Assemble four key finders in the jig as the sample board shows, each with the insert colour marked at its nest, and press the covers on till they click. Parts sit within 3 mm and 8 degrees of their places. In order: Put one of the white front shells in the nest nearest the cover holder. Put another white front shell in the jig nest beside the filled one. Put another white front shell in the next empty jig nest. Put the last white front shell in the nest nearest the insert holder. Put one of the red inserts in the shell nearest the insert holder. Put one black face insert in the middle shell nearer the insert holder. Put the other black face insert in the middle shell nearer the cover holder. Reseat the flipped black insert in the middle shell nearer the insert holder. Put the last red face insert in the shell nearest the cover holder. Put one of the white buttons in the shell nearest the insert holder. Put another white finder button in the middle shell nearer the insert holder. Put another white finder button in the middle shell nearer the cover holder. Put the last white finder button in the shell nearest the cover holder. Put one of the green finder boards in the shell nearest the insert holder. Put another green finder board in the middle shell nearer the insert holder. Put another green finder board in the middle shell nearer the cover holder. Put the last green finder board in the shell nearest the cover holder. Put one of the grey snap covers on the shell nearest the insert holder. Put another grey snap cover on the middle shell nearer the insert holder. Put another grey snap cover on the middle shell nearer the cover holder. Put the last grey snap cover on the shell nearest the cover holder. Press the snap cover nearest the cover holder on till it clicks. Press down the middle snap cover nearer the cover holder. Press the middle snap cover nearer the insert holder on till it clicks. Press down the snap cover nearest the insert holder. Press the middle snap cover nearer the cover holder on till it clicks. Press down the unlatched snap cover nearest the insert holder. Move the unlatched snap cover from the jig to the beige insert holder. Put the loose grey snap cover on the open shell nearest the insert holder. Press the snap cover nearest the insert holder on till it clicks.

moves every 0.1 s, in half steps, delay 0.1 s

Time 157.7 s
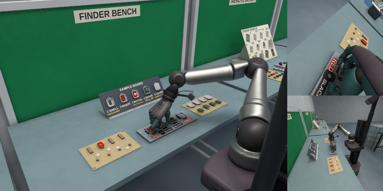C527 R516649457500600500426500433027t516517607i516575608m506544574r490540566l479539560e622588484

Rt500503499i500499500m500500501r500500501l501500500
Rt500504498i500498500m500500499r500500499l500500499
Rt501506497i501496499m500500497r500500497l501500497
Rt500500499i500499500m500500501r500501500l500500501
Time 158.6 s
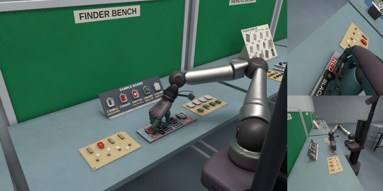C527 R516649457500600500426500433020t516521606i517569607m506543573r490540565l479539559e622588484

Rr500500501
R500502498
hold
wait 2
R502510498t500504500i500496500
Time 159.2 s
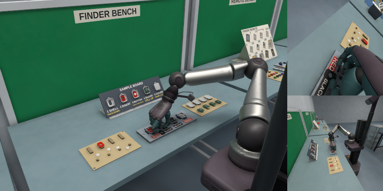C527 R516650457500600500426500433020t517523606i517571607m506543574r490540566l478539560e622589484

R502520498t500502500i500498500m500500499r500500499l501500499
R502526498t500503500i500497500m500501500r500501500l501500500e499516506
R500522498t500501500m500500499r500500499
R500514498m500500501r500500501
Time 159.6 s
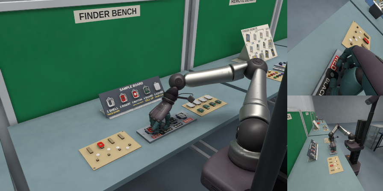C527 R517653457500600500426500433016t517525606i517569607m506544574r490540566l479539559e622590485

Ri500498500m500499500r500500499
Rt500499500i500500501m500500501r499500500
R502502498t500502499i500498499m500500499r500500499l500500499
Rt501505499i501495499m500500497r500500497l500500497
hold
